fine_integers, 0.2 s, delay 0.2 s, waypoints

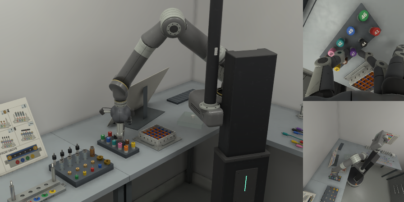R 209 496 55, 6 -2 -100, 95 -32 6, 27, tips 0 -26 176, 30 122 159, 0 24 178, -30 125 157. Camera -1583 871 976, 89 -26 -37, -28 -96 1
20940,49601,5467,25140,18024,583,2666,0,-2614,17598,3034,12203,15942,0,2381,17781,-3034,12472,15698

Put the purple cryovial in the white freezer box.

20947,49587,5499,25163,18014,595,194,0,-1705,17597,3034,12570,15584,0,1640,17785,-3034,12463,15707
